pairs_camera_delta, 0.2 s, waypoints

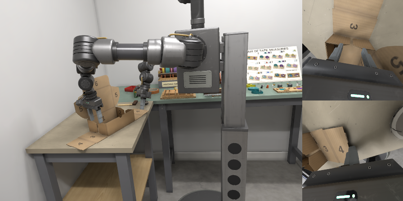R -62 52 1440, -14 99 -2, 56 10 82, 0. L -289 100 1132, 13 92 37, -80 -12 59, 57. Base. Camera 1365, -10 -95 -30

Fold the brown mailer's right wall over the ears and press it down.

R: position x=-9 y=-8 z=-4 rotation rx=-14.2 ry=-0.9 rz=+12.9 | L: position x=+1 y=+14 z=+2 rotation rx=-0.3 ry=+0.6 rz=-1.2 grip=+1 | base forward=+0 left=+0 turn_left=+0.0
